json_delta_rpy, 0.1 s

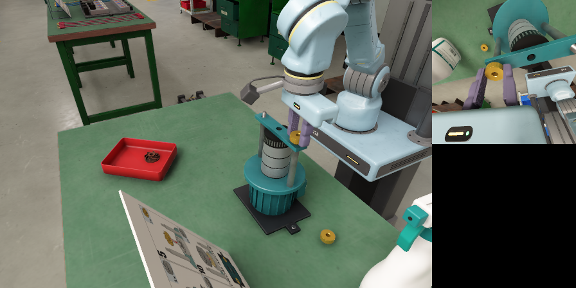R 576 268 1060, 0 0 -100, -8 -100 0, 27. Camera 901 626 1364, -33 -74 -58, -90 43 -2

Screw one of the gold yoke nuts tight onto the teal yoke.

{"arm": {"position": {"x": -2.1, "y": -0.3, "z": 1.0}, "rotation": {"roll": 0.0, "pitch": -0.1, "yaw": -7.4}, "grip": 0.00}}
